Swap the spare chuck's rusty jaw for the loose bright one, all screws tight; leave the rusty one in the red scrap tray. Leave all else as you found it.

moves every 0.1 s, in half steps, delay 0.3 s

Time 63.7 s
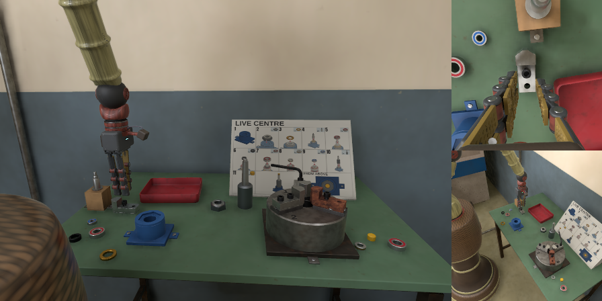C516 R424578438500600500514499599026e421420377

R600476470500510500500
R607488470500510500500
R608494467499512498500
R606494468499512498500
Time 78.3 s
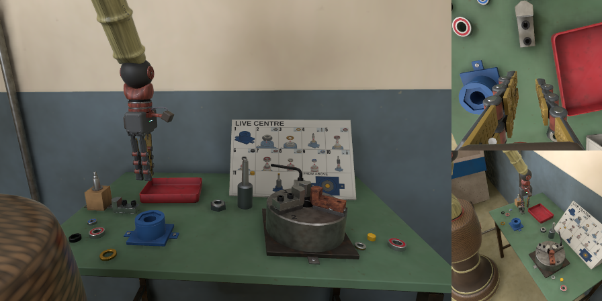C516 R448568432499600500522500598026e435415370

R606490468502512499500
R606490468500512497500
R605492467499512498500
R603492468499512498500
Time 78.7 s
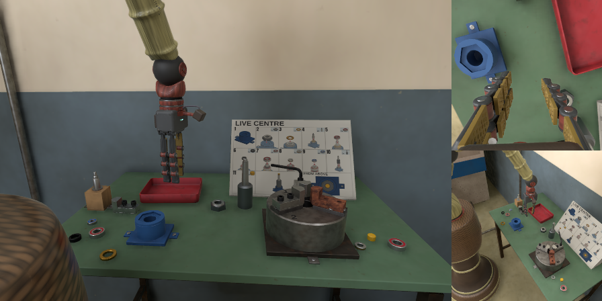C516 R471567426499600500530500595043e448414365

R605492470499512498500
R605492470499512498500
R603492468500512497500
R603492468500512497500
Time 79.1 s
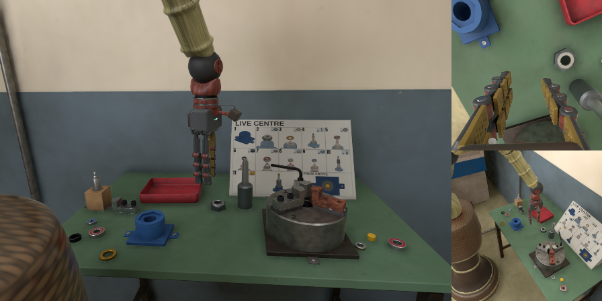C516 R496566418499600500540500592043e459416361

R603490468500512497500
R602490469499512498500
R602492469499512498500
R602492469500512497500
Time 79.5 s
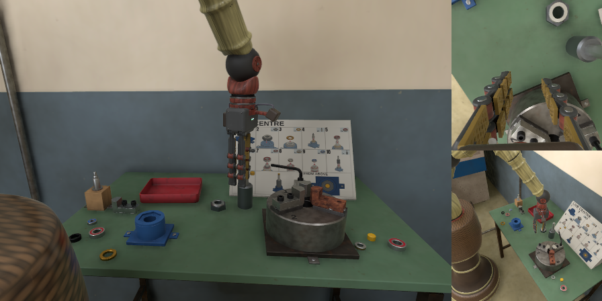C516 R516565413499600501547500588043e471419357

R602490469500510497500
R599490469499508498500
R595490470499506498500
R584492472
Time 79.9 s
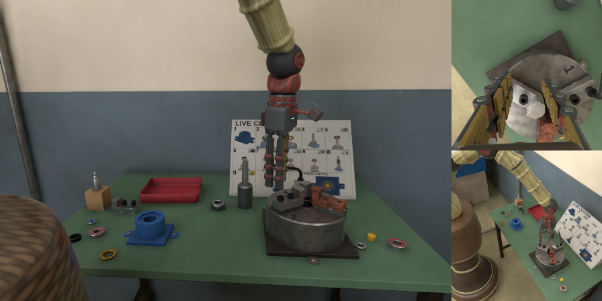C516 R539564406499600500555500584043e482425353

R560492480
R534494489
R514494495
hold
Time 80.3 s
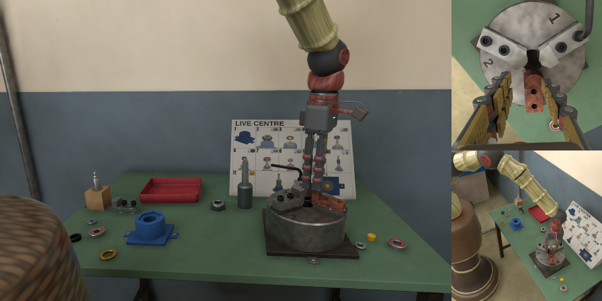C516 R560563400499600500557501582043e491431350

hold
hold
hold
hold
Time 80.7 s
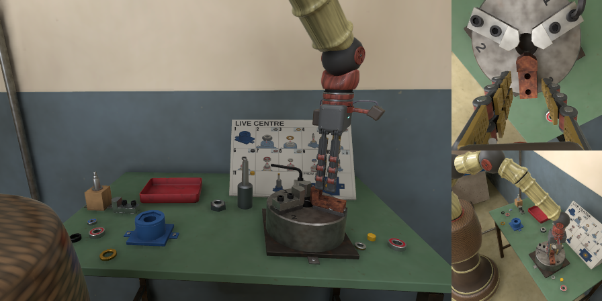C516 R562562399500600500557500582043e492431350

R494496499
Re505500506
R494496499
hold
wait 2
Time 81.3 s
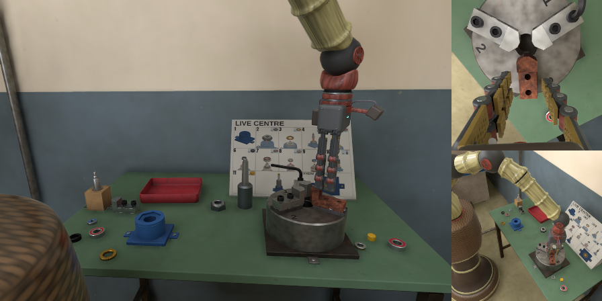C516 R562562400500600500557500582043e492431350

R499510498
R499526498
R497542500
R497546500
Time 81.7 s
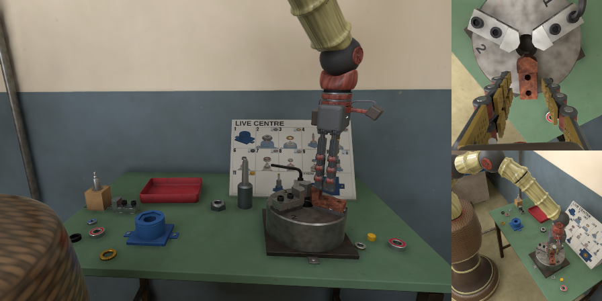C516 R562563400500600500557500582043e492431351

R497536500
R498522497
R499506498
R496500498
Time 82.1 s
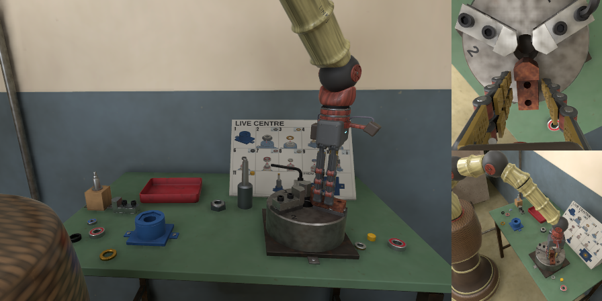C516 R562573400499600500557501582043e495437352

hold
R496496498502500499477
hold
hold
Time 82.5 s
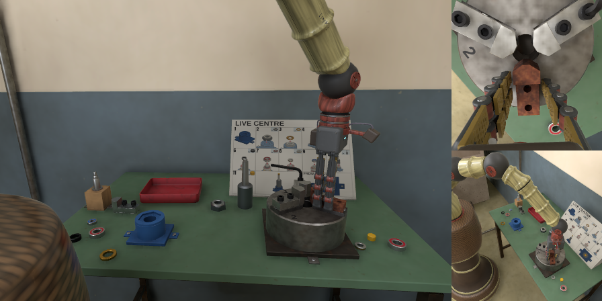C516 R562574400500600500557500582043e495438353

hold
hold
R499496498
hold
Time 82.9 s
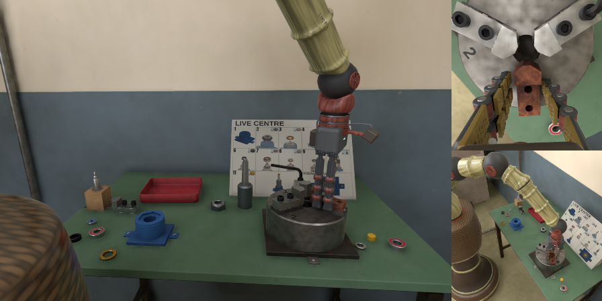C516 R562574400500600500557499582038e495438352

hold
hold
hold
hold
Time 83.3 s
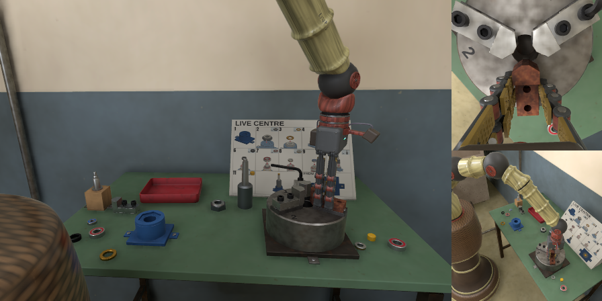C516 R562574400500600501557499582031e495438352

hold
R496478498
R496458498
R494428499
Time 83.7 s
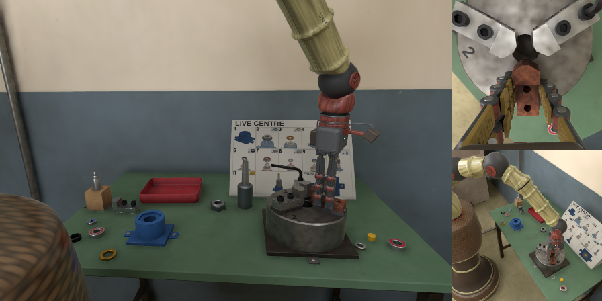C516 R562574400500600501557499582031e495438352

R490408503500498500500
R470406517500494500500
R448420531498490501500
R427444546498486501500
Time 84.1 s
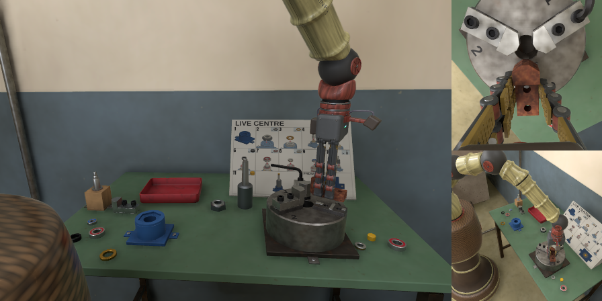C516 R560560400501600501556499583031e491430350

R412464556500484500500
R403482560500484500500
R401488558501484502500
R401494558501484502500
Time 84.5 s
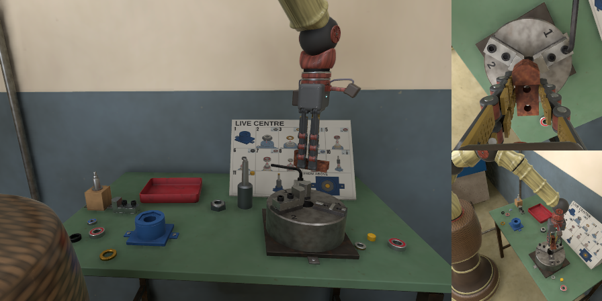C516 R547551409501600500549500587031e480421353

R403494560501484502500
R403494560501484502500
R401494558501484502500
R401494558501484502500
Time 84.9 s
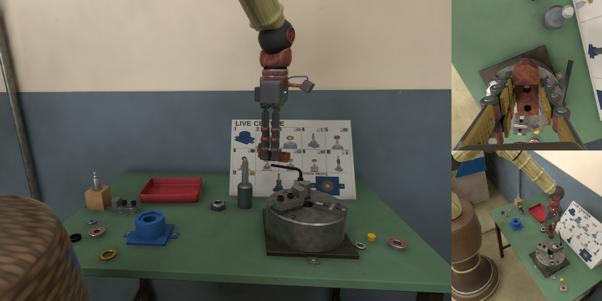C516 R526550422501600500538500592031e470417359

R401494558500484500500
R401492558500484500500
R401494558501486502500
R403494560501486502500
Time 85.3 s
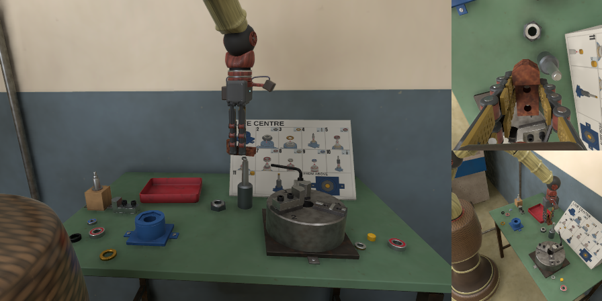C516 R505550436501600500527500596031e459416365

R403494560501484502500
R403492560501484502500
R403494560501484502500
R403502557501484502500
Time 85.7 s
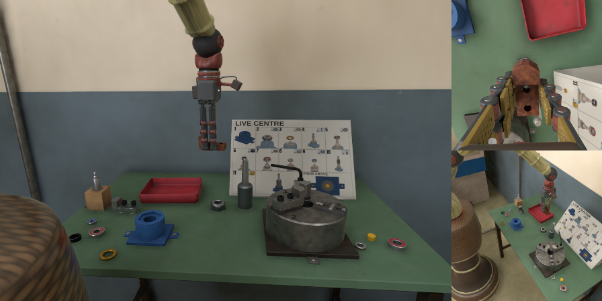C516 R484550449500600500516500599031e449417371

R405510556501484502500
R415528550501484502500
R432546543503484500500
R457568527503486500500
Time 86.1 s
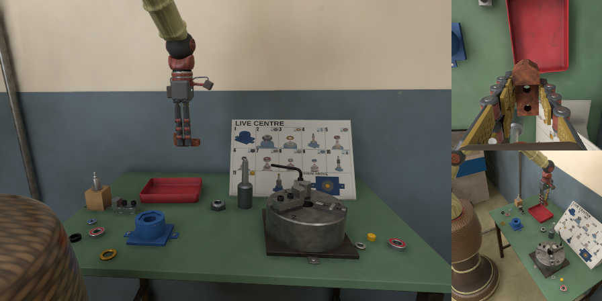C516 R463551462500600499504501600031e440421379

R480580513501490502500
R496586501501494502500
R502580496
R505560496502498499500
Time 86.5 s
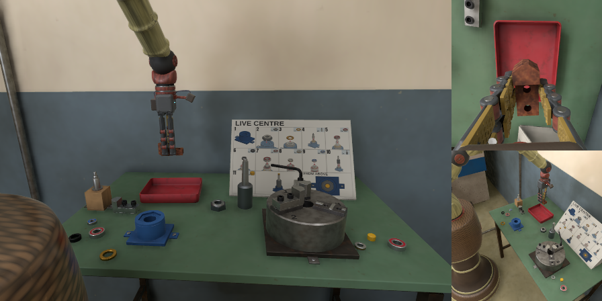C516 R452568469500600499493501600031e435431387

R505536496
R502514496
hold
hold
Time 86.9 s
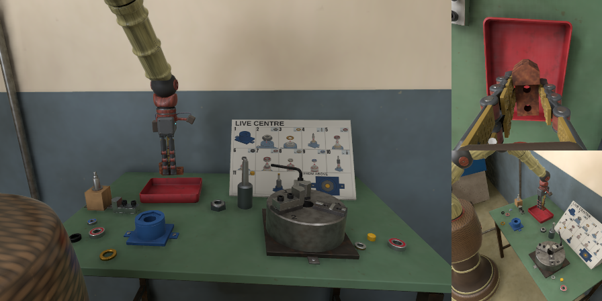C516 R452580469500600500491500600031e436440392

hold
Re506504511
hold
hold
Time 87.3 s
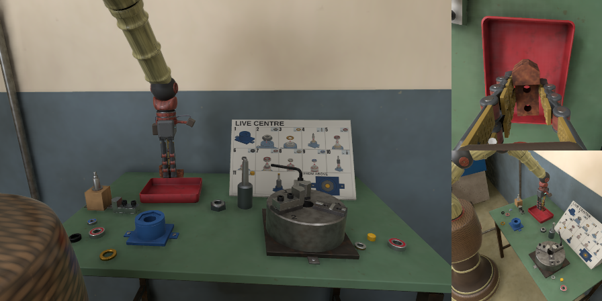C516 R452581469500600500492500600031e436440392

R499508496
R495524496
R495542496
R497548500
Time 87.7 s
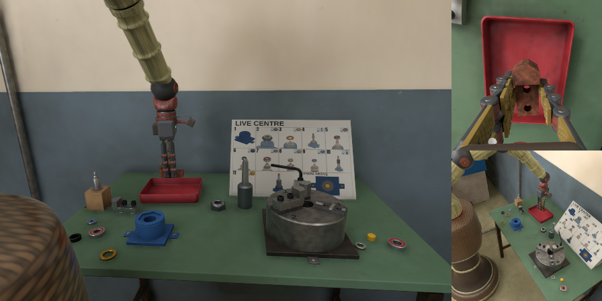C516 R452582469500600500492500600031e436441393

R499546498
R500534497
R500520497
R500512497
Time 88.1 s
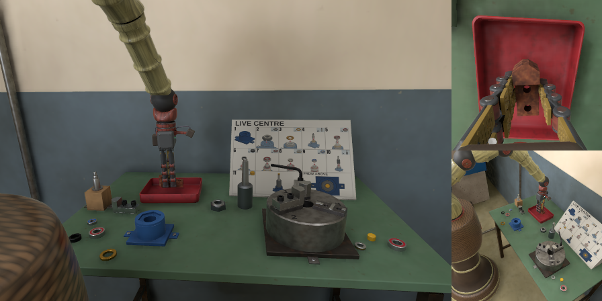C516 R451594469500600500492501600031e436448396

hold
hold
R500500497500500500511
hold
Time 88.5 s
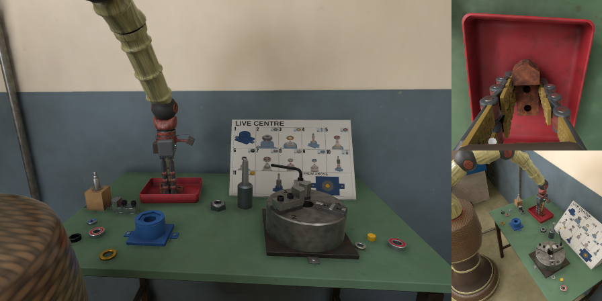C516 R451597469500600500492500600031e437451397

hold
hold
hold
hold
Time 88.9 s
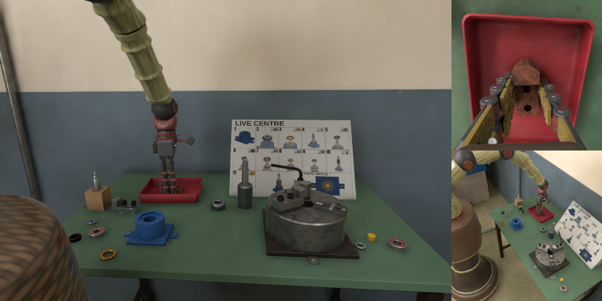C516 R451597469500600500492500600033e437451397

R502492496
R502482496
R502468499
R502454499
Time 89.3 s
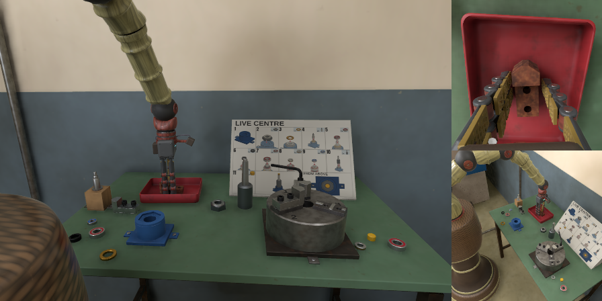C516 R451597469500600500492500600042e437451397

R499444496
R492442489501502502500
R479448476501504502500
R461462457500508500500
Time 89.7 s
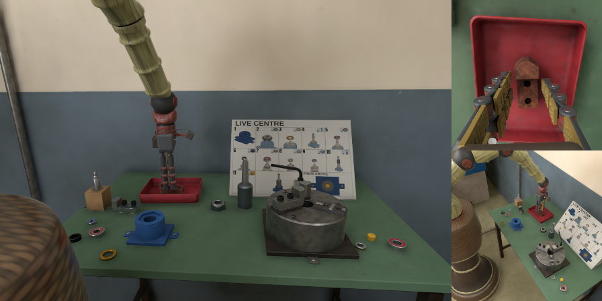C516 R451589469500600500492500600042e436445394

R442476439498512501500
R431486427498516501500
R429488428498516501500
R431490427498516501500
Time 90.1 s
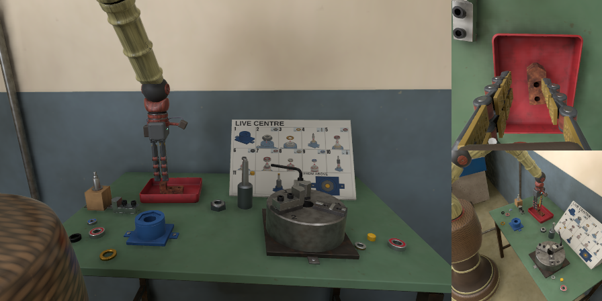C516 R441580459500600501499499600042e431434389

R434494427498516501500
R441504437498512501500
R453516450498510501500
R474524472
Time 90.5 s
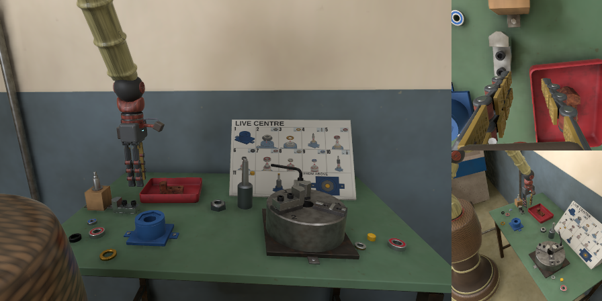C516 R428579445500600501510499600042e423425382

R492524489
R502512496
R503500498
hold
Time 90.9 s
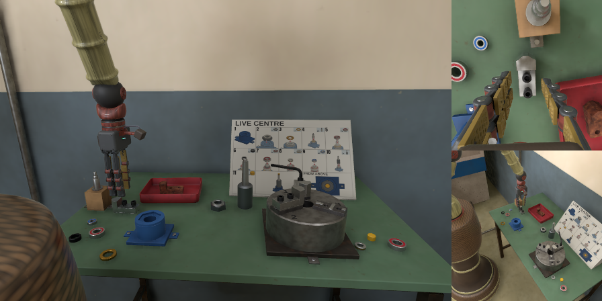C516 R421584438500600500514500599042e419426382

hold
hold
hold
R503498498
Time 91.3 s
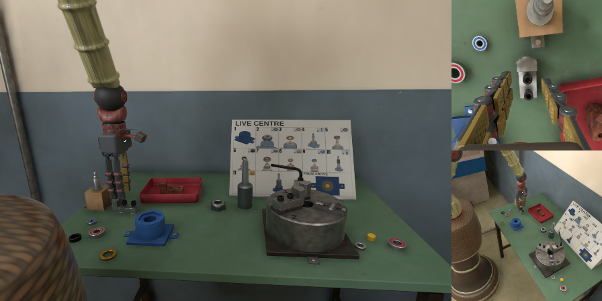C516 R421585438500600500514500599042e419426382

R506498498
hold
hold
hold
R499510498
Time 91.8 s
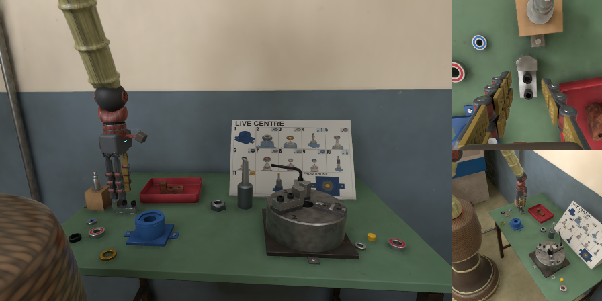C516 R422585438500600500514500599042e420426382

R499526498
R500542497
R502548499
R502540496
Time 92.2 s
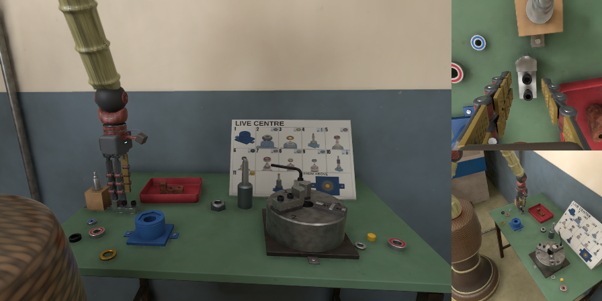C516 R421588438500600500514500599042e420429384

R500524497502500499500
R500508497
hold
hold
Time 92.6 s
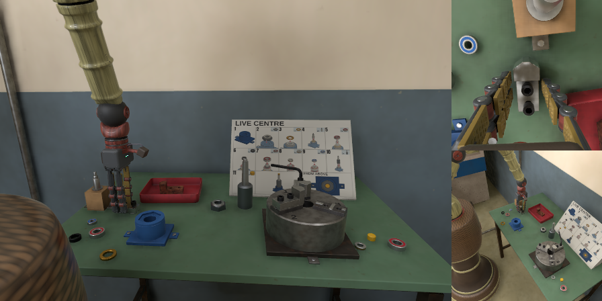C516 R421597438500600500514500599042e420435387

R502496499500500500477
hold
R502496499
hold
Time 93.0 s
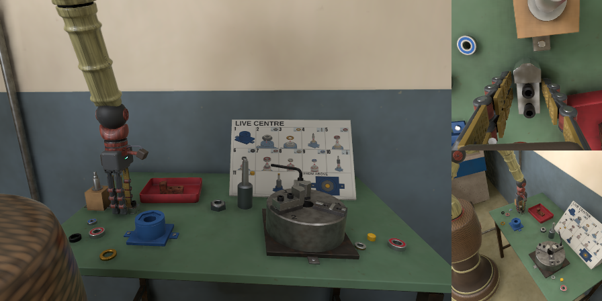C516 R421597438500600500514500599042e419435388

hold
hold
hold
hold
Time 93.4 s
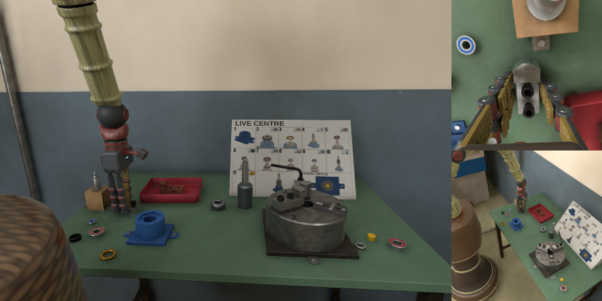C516 R421597438500600500514500599032e419435388

hold
hold
hold
hold
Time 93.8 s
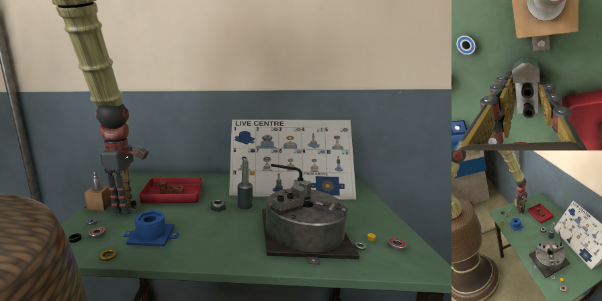C516 R421597438500600500514500599031e419435388

R502478499
R502458499
R504430499501502502500
R510410493
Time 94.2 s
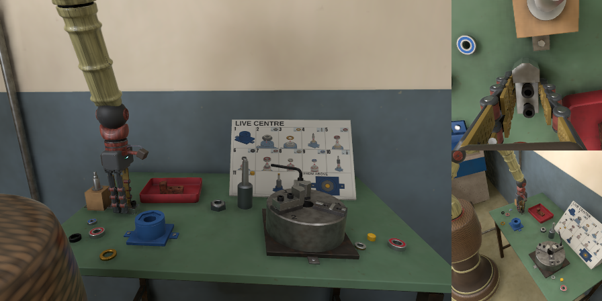C516 R421596438500600500514500599031e419435387

R528406491500504500500
R551418485500506500500
R578438477500510500500
R597452473500510500500
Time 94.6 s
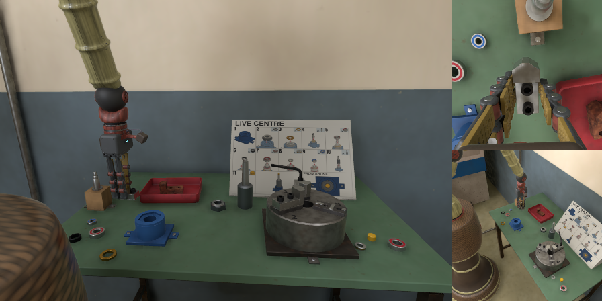C516 R424580438500600501516499599031e421423379

R607468470499510498500
R609478469499510498500
R609482469499512498500
R609482469500512500500
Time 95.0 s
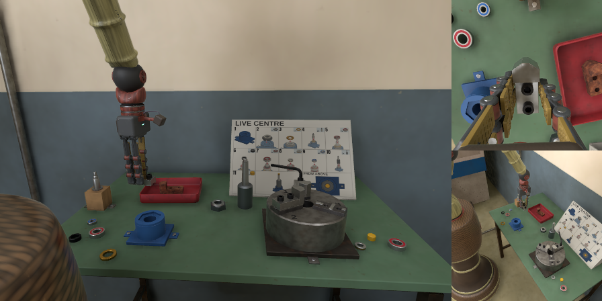C516 R443570432500600501523499597031e431415371

R609482469500510500500
R611482468499510498500
R611482468500512497500
R609484469500512497500
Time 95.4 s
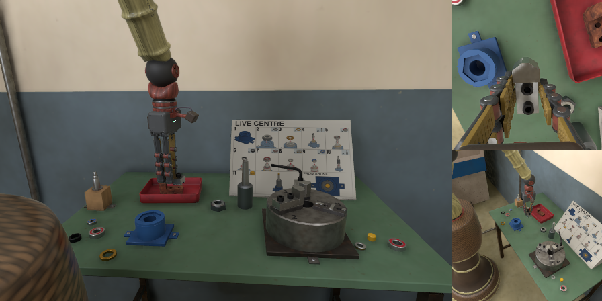C516 R466568426499600500531500595031e444414366

R608484467499510498500
R609482469499510498500
R609482469500512497500
R607482470500512497500
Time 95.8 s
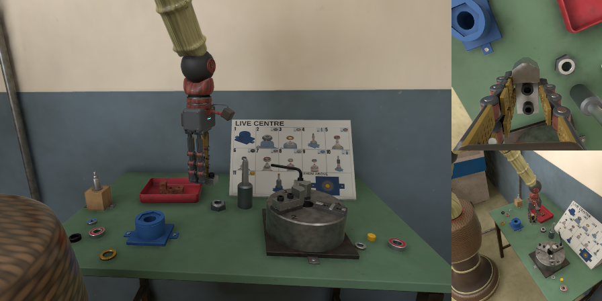C516 R493565419499600500539500592031e455415362

R606482468500510500500
R607482470500510500500
R607482470500512497500
R605482470500512497500
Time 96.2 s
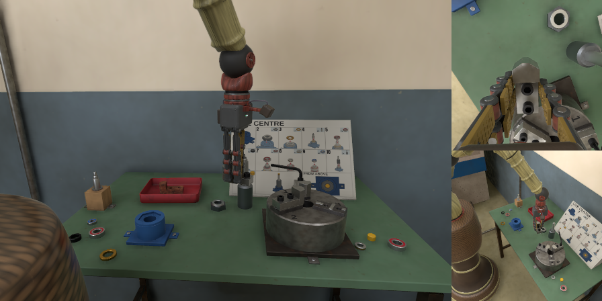C516 R513562413499600500546500589031e467417357

R605482470500510497500
R605482470499508498500
R605482470499508498500
R601486472500506497500
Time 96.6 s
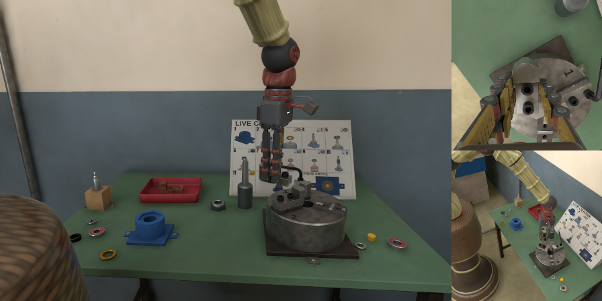C516 R537560407499600500553500585031e478421353

R582500476500504497500
R558518481
R529536489500502497500
R508544497
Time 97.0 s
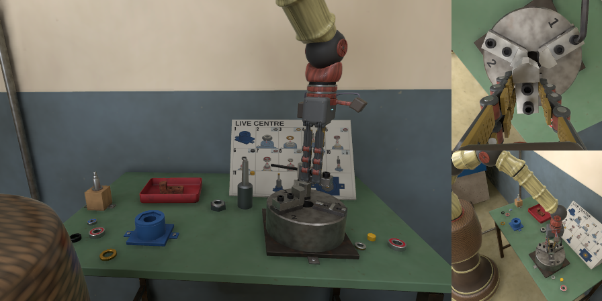C516 R558559401499600500557500582031e489428350

R494540499
R496526501
R497510500
Re514508509
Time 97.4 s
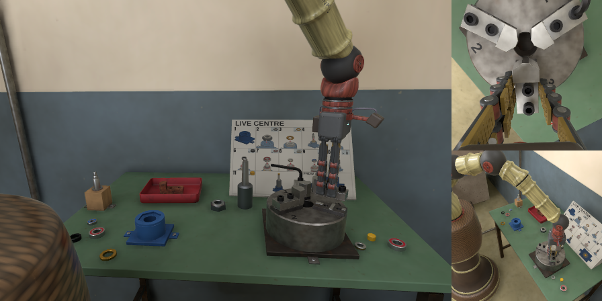C516 R562569399500600500558500582031e493435351

hold
R496494498
hold
hold
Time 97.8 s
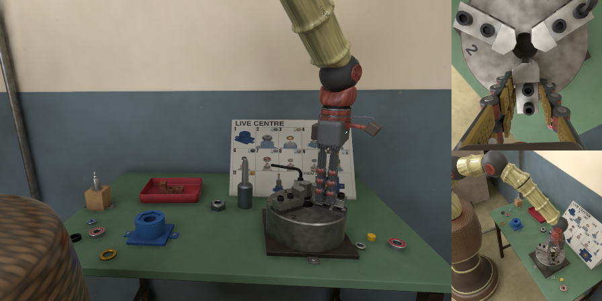C516 R563571400501600500558499582031e494435352

hold
R499494498501498502500
R500498500
R500502500
R499504498
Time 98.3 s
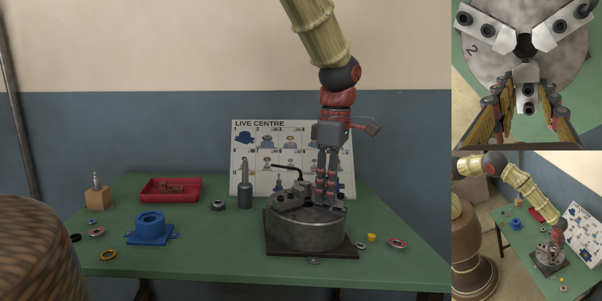C516 R562571400500600500558500582031e494436352

R498502497
R498498497
R496496498
R497496500
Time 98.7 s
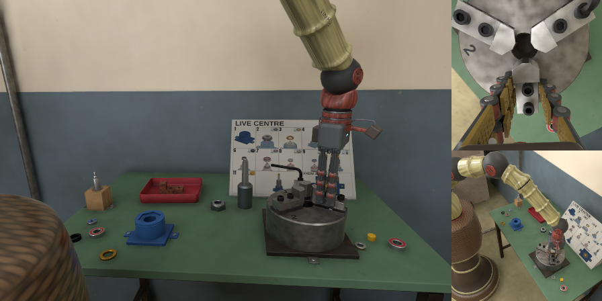C516 R563573400500600500557500582031e495437352

R496496501
R496496501
R497496500500500500500
R499496498
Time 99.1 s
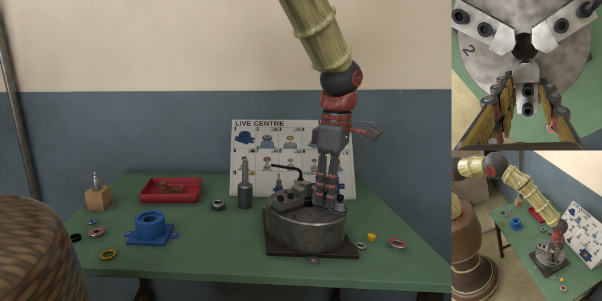C516 R562573400500600500557500582031e495438352

hold
hold
R499498498
hold
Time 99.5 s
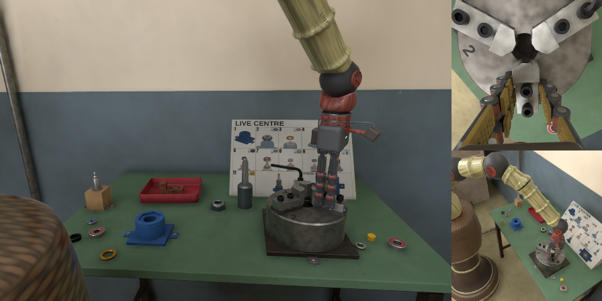C516 R562574400500600500557500582031e495438352

hold
R499500498500500500511
hold
hold
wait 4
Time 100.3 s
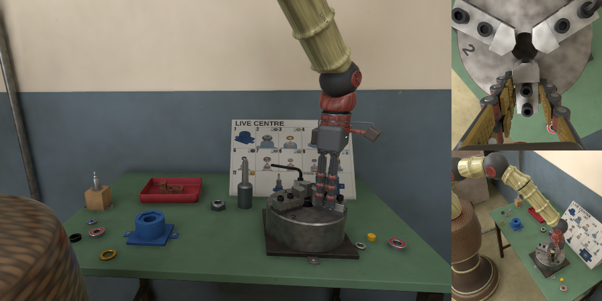C516 R563574400500600500557500583032e495438353

hold
R496492498
R496482498
R497468500
